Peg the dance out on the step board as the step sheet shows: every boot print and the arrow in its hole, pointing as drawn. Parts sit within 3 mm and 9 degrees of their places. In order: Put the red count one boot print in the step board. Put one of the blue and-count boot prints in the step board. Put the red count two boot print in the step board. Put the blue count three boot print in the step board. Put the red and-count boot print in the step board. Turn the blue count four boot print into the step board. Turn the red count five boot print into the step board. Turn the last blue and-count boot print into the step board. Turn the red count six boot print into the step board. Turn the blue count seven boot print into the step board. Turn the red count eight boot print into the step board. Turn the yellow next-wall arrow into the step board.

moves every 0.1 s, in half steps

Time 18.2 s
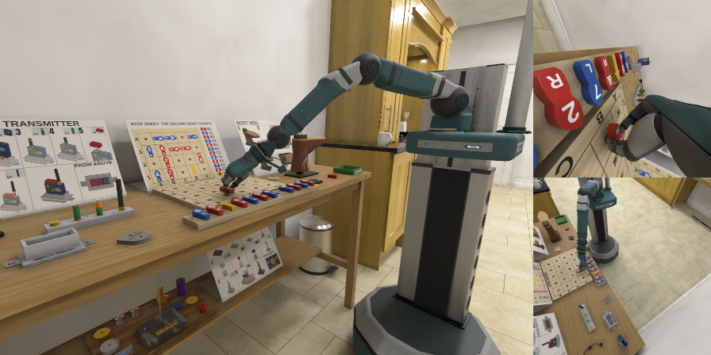C512 R467557466453579539432495427006t515532624i516560626m507545563e578461481

R500510500
R500510500
R500508500
R500508500
R500506500
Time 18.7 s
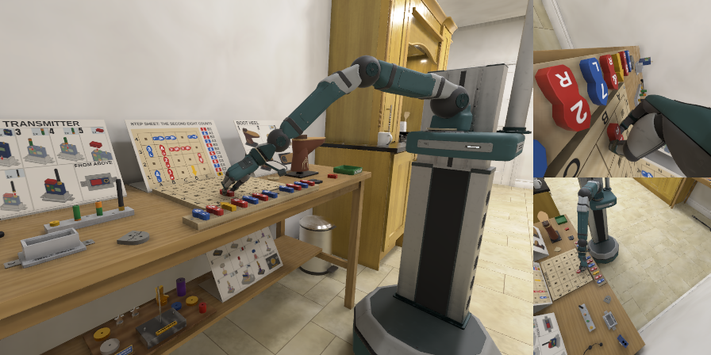C512 R467560466453579539432495427006t515532624i516560626m507545563e578463481

hold
hold
Rt502508498i501492498
R500498500t500503499i500497499
R500494500t500499500i500501500
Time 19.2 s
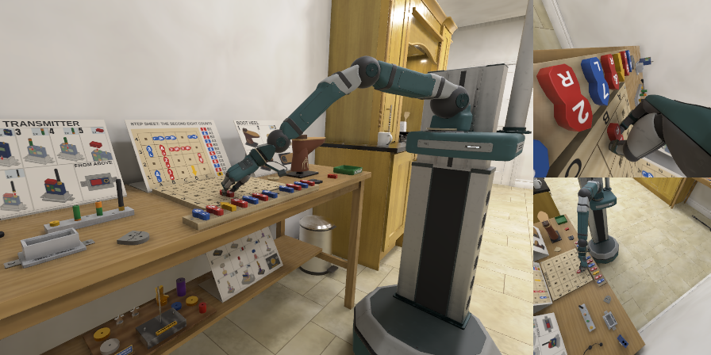C512 R467560466453579539432495427006t515532624i516561626m507545563e578463481

R500488500t500497500i500503500
R500476500t500495500i500505500
R502466499
R517466499t500498500m500500502
R537472499499500498500m500498507
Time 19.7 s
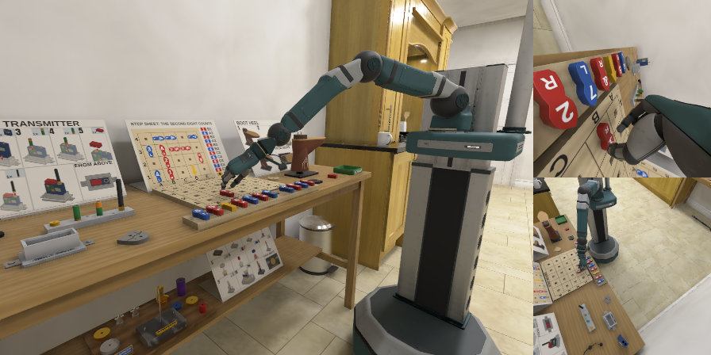C512 R468554466453579539432495427014t515527624i516566626m507545563e579457481

R556476499498500496500m500498507
R572482498499500494500m500499506
R582486498499500492500m500500505
R587492498499500492500m499501503
R587498498499500492500m499500502
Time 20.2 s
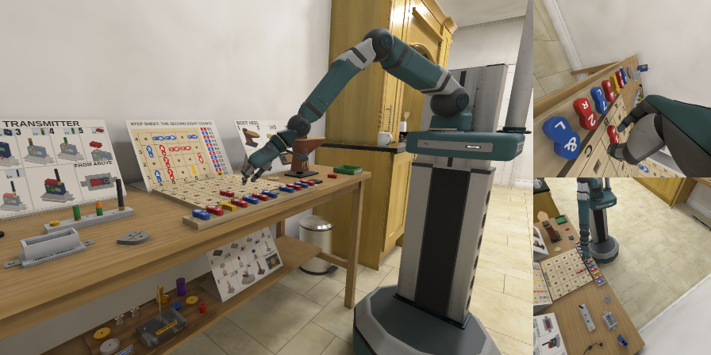C512 R487549465456582538432497427013t515527624i516567626m507543573e587441480

R581502499499500492500m500500502
R565510499499500494500
R550516499499500494500
R528512498
hold
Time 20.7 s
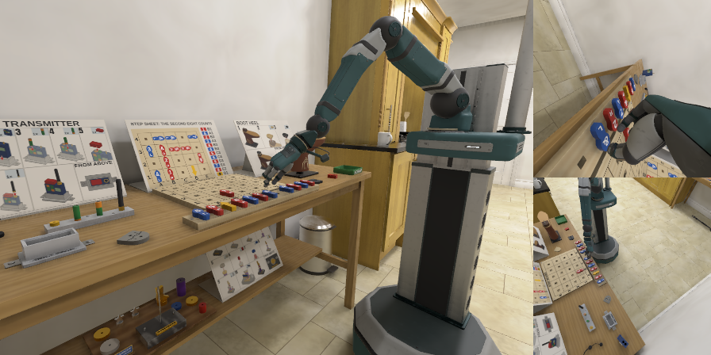C512 R503552465460584537432500426013t515527624i516567626m507543574e592434480

hold
hold
R498524501
R500546500498502501500
R500544500
